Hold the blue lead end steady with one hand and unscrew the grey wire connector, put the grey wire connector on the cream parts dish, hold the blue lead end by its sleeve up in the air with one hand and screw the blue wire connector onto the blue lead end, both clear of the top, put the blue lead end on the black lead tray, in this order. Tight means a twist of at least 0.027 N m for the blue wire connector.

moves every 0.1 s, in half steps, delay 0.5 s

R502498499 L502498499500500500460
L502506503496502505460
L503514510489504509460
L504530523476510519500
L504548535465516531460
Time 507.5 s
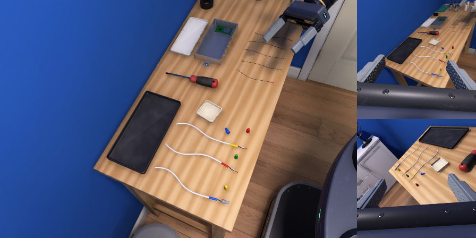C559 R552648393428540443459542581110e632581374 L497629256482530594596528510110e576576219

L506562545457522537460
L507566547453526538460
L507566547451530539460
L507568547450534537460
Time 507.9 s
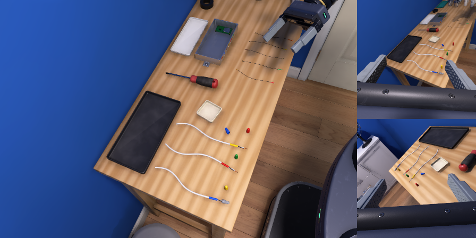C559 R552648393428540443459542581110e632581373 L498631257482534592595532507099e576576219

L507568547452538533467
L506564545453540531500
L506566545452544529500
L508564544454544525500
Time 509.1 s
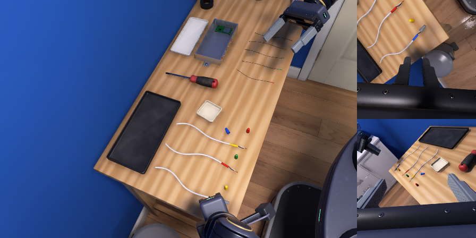C559 R552648393428540443459542581110e632581373 L500671286494593536525537411020e560579220

L504550523486520499500
L503536517490514499500
L501520509495508499500
L501508502
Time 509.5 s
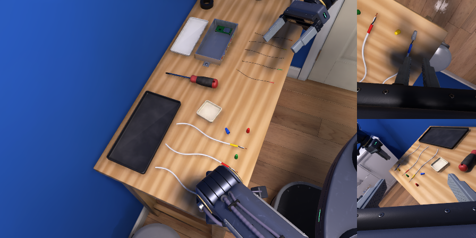C559 R552648393428540443459542581110e632581373 L501684295498599511491510401020e542584231

hold
hold
L502498499
hold
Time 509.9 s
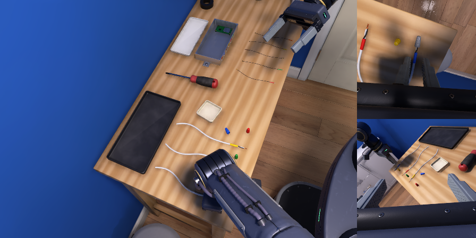C559 R552648393428540443459542581110e632581373 L502693300500600500477500403020e532590241

hold
hold
L503498498
hold
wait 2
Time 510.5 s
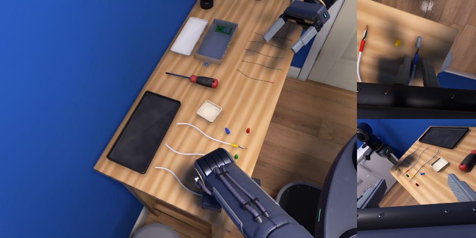C559 R552648393428540443459542581110e632581373 L502694300500600500477500403020e531590243

L497504499500502500500
L496510500500504500500
L496520500501508502500
L496526500501508502500
L496526500500506500500
L497520499500504500500
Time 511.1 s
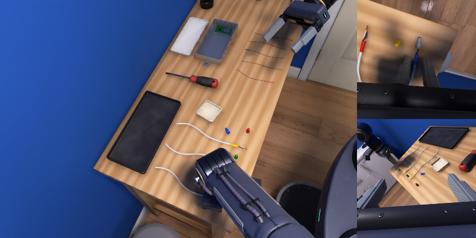C559 R552648393428540443459542581110e632581373 L502694300500600500477500403020e531590242

L499514498
L501510497e490508499
hold
hold
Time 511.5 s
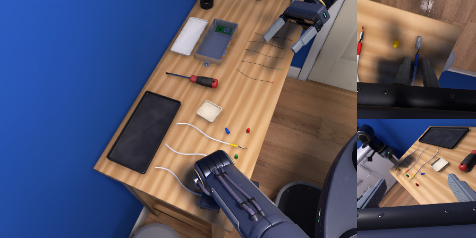C559 R552648393428540443459542581110e632581373 L501697300500600500473500404020e529592244

hold
L502500499500500500480
hold
hold
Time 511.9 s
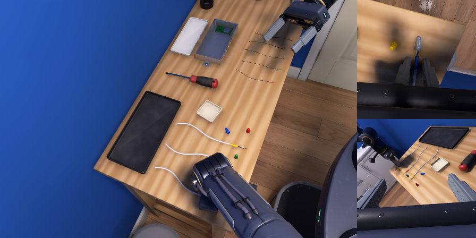C559 R552648393428540443459542581110e632581373 L500701300500600500471500404020e527594245

hold
hold
hold
hold
hold
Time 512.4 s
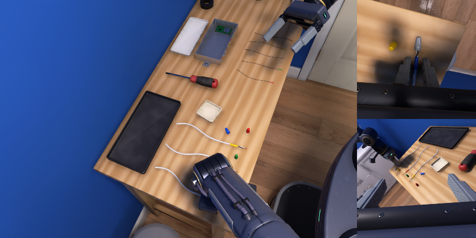C559 R552648393428540443459542581110e632580373 L500701300500600500471500404017e527594244

R493496485504500500460 L502486499
R484492470512498500460 L502470499
R470484446522498498460 L501444502506496499500
R459478429530498496500 L500424504512490493500
R451474415534496494460 L499412510521478485500
R448474414535494493460 L500410519532468476500
R446472411535494493460 L498410524540460469500
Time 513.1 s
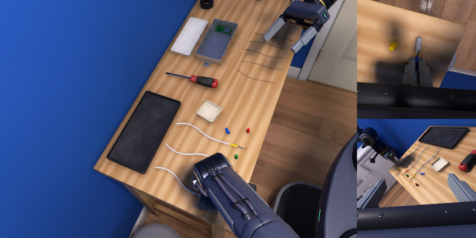C559 R552648393428540443460542581110e632580373 L500701300500600500471500404005e527594244

R447472413536494494465 L498414527541458464500
R447472413535492493500 L499424529540460457500
R448472414534490491500 L497436530539462456500
R447472413534490491500 L495448531538462451500
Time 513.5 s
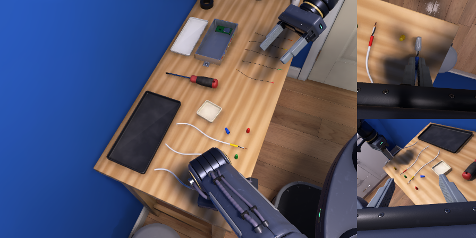C559 R543644379431552450458527587072e638577364 L501687302504600508478509403005e532590238

R450472413533490489500 L496456528536464448500e473532470
R449472412533490489500 L496456528534468444500e466538471
R448474414532490488500 L493456527532472444500
R450476416532488488500 L494456529530476442500
